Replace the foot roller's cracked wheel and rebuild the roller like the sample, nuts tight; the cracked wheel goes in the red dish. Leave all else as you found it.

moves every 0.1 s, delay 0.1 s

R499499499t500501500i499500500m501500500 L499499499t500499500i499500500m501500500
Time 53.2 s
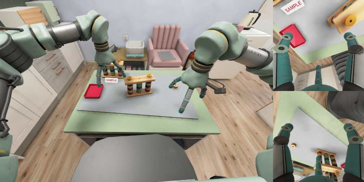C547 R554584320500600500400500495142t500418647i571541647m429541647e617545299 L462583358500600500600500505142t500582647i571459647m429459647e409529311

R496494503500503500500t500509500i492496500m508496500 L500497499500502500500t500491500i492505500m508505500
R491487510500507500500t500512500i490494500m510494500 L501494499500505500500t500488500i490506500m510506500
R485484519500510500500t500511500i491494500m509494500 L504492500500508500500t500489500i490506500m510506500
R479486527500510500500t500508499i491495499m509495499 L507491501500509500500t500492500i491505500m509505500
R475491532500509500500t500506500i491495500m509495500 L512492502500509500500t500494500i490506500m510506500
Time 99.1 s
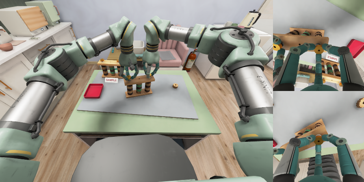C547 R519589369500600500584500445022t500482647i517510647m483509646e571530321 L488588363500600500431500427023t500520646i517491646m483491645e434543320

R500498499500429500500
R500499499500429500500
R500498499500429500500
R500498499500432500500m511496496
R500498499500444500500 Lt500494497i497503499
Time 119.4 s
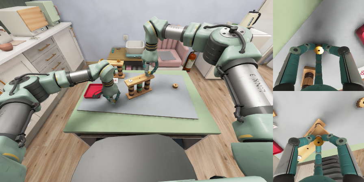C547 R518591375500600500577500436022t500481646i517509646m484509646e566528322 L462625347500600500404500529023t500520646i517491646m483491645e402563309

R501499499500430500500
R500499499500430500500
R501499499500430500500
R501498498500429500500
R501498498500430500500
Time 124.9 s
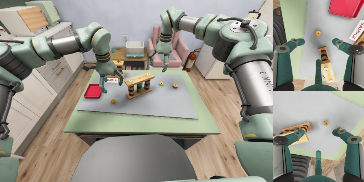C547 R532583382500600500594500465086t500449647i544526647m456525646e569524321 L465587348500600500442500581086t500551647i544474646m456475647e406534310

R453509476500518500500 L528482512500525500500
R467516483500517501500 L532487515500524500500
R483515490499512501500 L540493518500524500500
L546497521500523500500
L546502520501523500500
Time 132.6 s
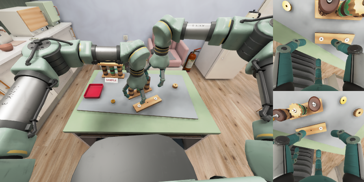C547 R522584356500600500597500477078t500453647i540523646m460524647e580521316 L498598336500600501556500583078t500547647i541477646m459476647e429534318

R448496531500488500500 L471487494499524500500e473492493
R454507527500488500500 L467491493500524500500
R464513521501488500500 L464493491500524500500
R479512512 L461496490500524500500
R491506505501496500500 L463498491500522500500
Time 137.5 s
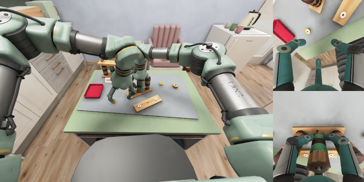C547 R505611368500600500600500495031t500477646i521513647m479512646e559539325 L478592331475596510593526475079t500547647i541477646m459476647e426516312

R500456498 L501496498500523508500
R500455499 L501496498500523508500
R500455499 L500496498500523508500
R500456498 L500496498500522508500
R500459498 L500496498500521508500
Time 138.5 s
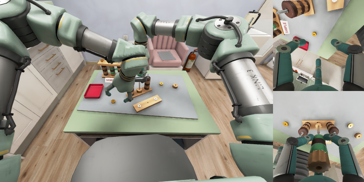C547 R505586368500600500600500495032t500477646i521513647m479512646e558523322 L478590332467591523566540437079t500547647i541477646m459476647e433509310

R503498498 L500497499500501500500t500496500i496502500m504502500
R520498497 L501489499500507503500t500488500i490506500m510506500
R539498495 L502480501501514505500t500488500i490506500m510506500
R558499494 L505475504501519507500t500498500i498501500m502501500
R566499492 L508475508500521508500t500494498i492504498m508505498
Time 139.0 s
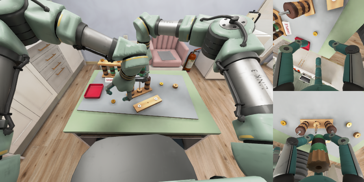C547 R515586367500600500600500495032t500477646i521512647m480512646e568523320 L478586332466590528556543429059t500537647i533481647m467481647e435504307

R569499491 L511480512500522508500t500498500i499501500m502501500
R568501492 L512484516500522508500t500492499i492505499m509505498
R566508492 L514489521500522508500t500499501i499501501m501501501
R560519493 L516491524500521508500t500497499i496502499m505503499
R548536494 L518495527500522508500t500501501i501499501m498499501
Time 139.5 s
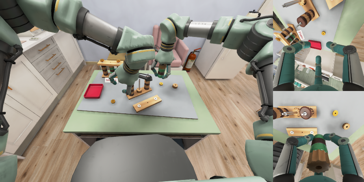C547 R543589364500600500600500495032t500477646i521512647m480512646e591524313 L484579340466586539525548416048t500533646i528484646m473484646e441499305

R534551495 L519497528501522508500
R518561497 L519499529501522508500i502499501
R506564498 L518499528501521508500t500501500e516510506
R500561499 L519499528500521507500e514511506
R498554499 L519499529500521507500
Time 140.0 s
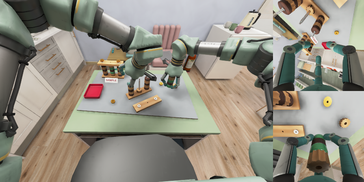C547 R552613363500600500600500495032t500477646i521512647m480512646e598538312 L492579353470582549492549413051t500534647i529483647m471483647e448501306

R499540499 L521499532500522507500
R499527498 L522500533500521508500
R500513498 L521503530501522508500
Ri484487491m515492493 L517505524501521508500
L510508516501519506500
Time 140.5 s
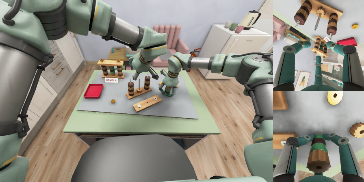C547 R552625363500600500600500495032t500477646i521512647m480512646e598545313 L501579365477579556463546419051t500534647i529483647m471483647e454505308

R499498499 L505509509500516505500
L501507503500510503500
hold
hold
hold
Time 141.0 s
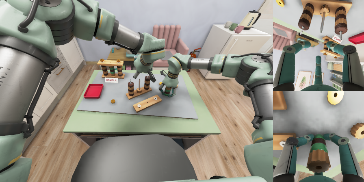C547 R552625363500600500600500495032t500477646i521512647m480513646e598545314 L503582369482578560447544428051t500534647i529483647m471483647e454507309

hold
hold
R498498499 L498499499
L497499499
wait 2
R499498499
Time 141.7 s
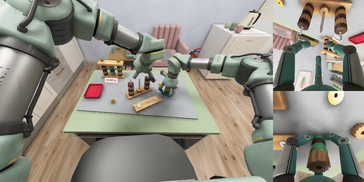C547 R552625363500600500600500495032t500477646i521512647m480513646e597545314 L503582369482578560447544427051t500534647i529483647m471483647e454507309

Ri483488491m514490494
hold
Rt500507497i491494496m507495497 L499506498
R499499499t500501500i500499500m500501500 L499520498500501500500
Rt500499500i501501500m499501500 L499535498
Rt500498500i502501500m498502500 L499544498
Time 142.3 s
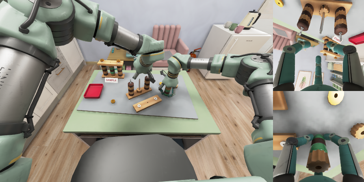C547 R552625363500600500600500495034t500476647i522513647m479513647e597545314 L503586369482578560447544428051t500534647i529483647m471483647e454510310

R499498499t500496500i503502500m497502500 L500547499
R499497499t500492500i507504500m493504500 L500548499
R499494499t500488500i510506500m490505500 L499548499e506537513
R499490498 L499546498e505538512
R499480498 L499540498
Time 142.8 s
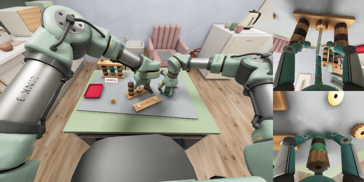C547 R551625363500600500600500495053t500465647i530517647m471517647e597544314 L503607369482578560446544428051t500534647i529483647m471483647e457523315

R500466498 L499531498
R500452499 L499520499
R500442499
R507445506
R519457518
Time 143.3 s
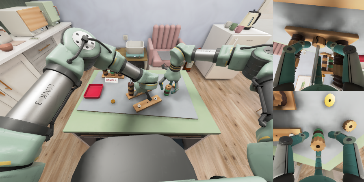C547 R552608363500600500600500495060t500462647i533519647m467519647e598534311 L503618369482578560446544428051t500534647i529483647m471483647e458530317

R533475530
R541490538
R541506538500499500500
R537522534
R527536525
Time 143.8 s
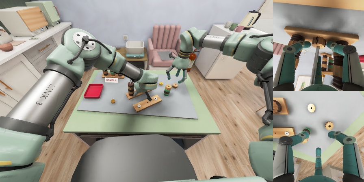C547 R567603378499600499600501496060t500462647i533519647m467519647e595534313 L503618369483578560446544428051t500534647i529483647m471483647e458530317

R517543515
R507537506
R502523501
hold
hold
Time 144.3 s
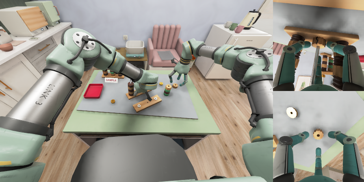C547 R572616382500600500600500496060t500462647i533519647m467519647e593543316 L503618369483578560446544428051t500534647i529483647m471483647e458530317

hold
hold
hold
R498505498t500505500i495497500m504497500 Lt500491500i493504500m507504500
R498512498 Lt500497500i498501500m502501500
R498517498t500505500i495497500m504498500 Lt500495499i493504498m507504498
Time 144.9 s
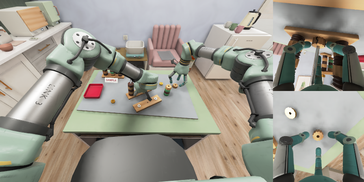C547 R572619382500600500600500496052t500466647i530517647m470517647e593544316 L503618369483578560446544428044t500530647i526485647m475485647e458530317

R498517498t500505500i495497500m505498500 Lt500499500i499500500m505503500
R499511499t500505500i495497500m505498500 Lt500499500m504502500
Rt500505500i495497500 L499498499m503502501
R499501499t500505500i495497500m504497500 L499494499t500498500i498502500m501500500
Rt500505500i495497500m504497500 L499488499t500495498i493505497m505503498
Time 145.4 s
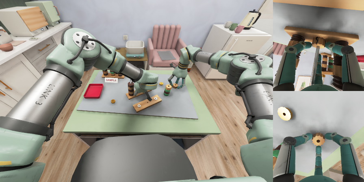C547 R572623382500600500600500496040t500472647i524514647m475514647e592547316 L503617369483578560446544428040t500530647i526484647m479488647e458530317

R499500498t500505500i495497500m504497500 L499479499500500501500t500491497i488507496m509505496
Rt500505500i495497500m504498500 L499471499499500502500t500491497i490506496m509505496
Rt500503499i496497498m503498499 L500464499498500504500t500492498i492505497m508505497
Rt500506497i491495495m508495496 L501461499498500504500t500494499i494504498m506504498
Rt500510495i487492493m513493494 L501470499498500503500t500501503i504498504m493496504
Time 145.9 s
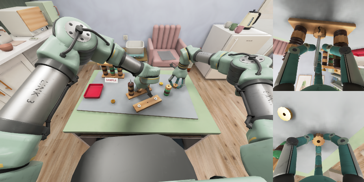C547 R572624382500600500600500496033t500475647i521512647m478512646e593547316 L503604369480578559445540427013t500518644i513493642m490494642e459521314

Rm513493494 Lt500503502i503498503m496498503
Lt500504503i505497504m492495504
Lt500502501
Rm512493495 Lt500502501i503498501m495497501
L499507498501500498500t500510500i510494500m490494500
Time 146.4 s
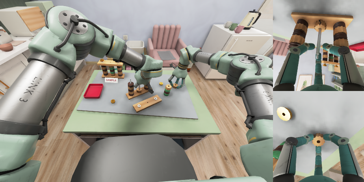C547 R572624382500600500600500496032t500476646i520512647m479512646e593547316 L503602369479579558444539427028t500522647i519489647m481489647e459519313

L498518498503500495500t500512500i511494500m489494500
L497530498503500495500
L497537499502499496500
L498535499t500501500
L500528499
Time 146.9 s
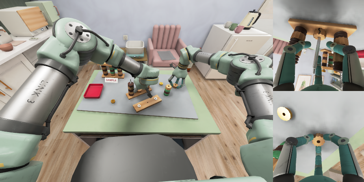C547 R572624382500600500600500496032t500476646i520512647m479512646e593547316 L503615369482578560447544427051t500534647i529484647m471483647e458527316

L500516499
hold
L499501498
hold
hold
Lt500501500
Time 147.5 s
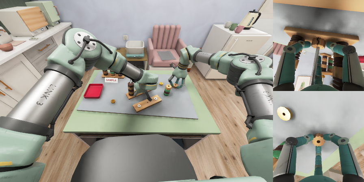C547 R572624382500600500600500496032t500476646i520512647m479512646e593547316 L503618369482578560447544427050t500532647i529484647m471483647e459530317

hold
Lt500494500i494503500m505503500
hold
Lt500496499i494503498m505503499
Lt500493498i490506496m509505497
Lt500491496i488508494m511506495
hold
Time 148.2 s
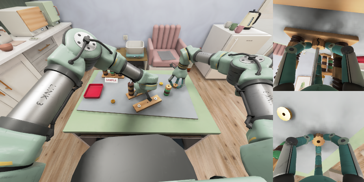C547 R572624382500600500600500496032t500476646i520512647m479512646e592547316 L503619369482578560447544427038t500528646i524485646m479488645e459530317

Lt500490497i489509496m507504498
Li490510496
hold
Li491511496
hold
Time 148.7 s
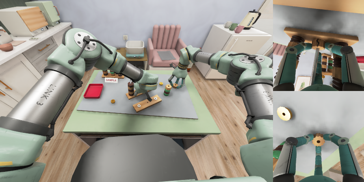C547 R572624382500600500600500496032t500476646i520512647m479512646e592547316 L503619369482578560447544427030t500527646i523484646m488493642e459530317

hold
L499494500
L499488500
L499478500500500501500
L499471499499501502500
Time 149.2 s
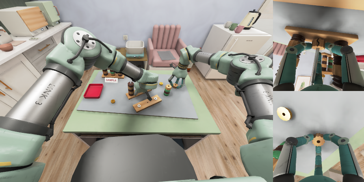C547 R572624382500600500600500496032t500476646i520512647m479512646e593547316 L503615369482578560447543427030t500527646i523485646m488493642e459528316

L500464499498500504500
L500460499498500504500i491512496
L500457499498500504500
L500456499499500503500
L499456499
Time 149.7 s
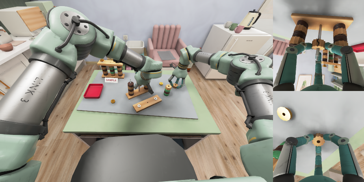C547 R572624382500600500600500496032t500476646i520512647m479512646e592547316 L503600369478579558444539427030t500527646i522485646m488493642e459516312

L499457499e495480492
L499457499i492513495
L498461499
L498472499
hold
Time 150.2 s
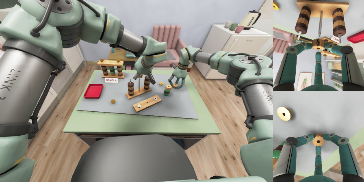C547 R572624382500600500600500496032t500476646i520512647m479512646e593547316 L503583369478578558444539426030t500527646i523485646m488493642e457507308

hold
hold
hold
R499487498 L484495499499497499500
R499473498 L467492499497494498500
R499455498 L448491500497492497500i493513495
